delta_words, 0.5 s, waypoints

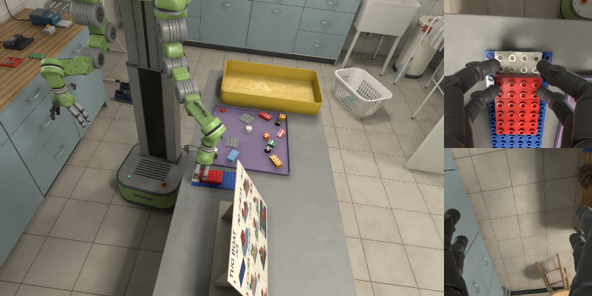R -609 937 1047, 0 100 0, 97 0 -24, 126, tips 18 -74 147, 18 74 147, -18 74 147, -18 -74 147. L -12 1001 832, -16 99 1, 8 0 100, 40, tips 18 28 147, 18 -28 147, -18 -31 148, -18 32 148. Base. Camera 1044, 6 71 70, 100 -8 0

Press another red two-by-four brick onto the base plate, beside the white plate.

R right 0 L down 3 tipleft 1 open 22t500513500i500487500m500526489r500475491 B499500500
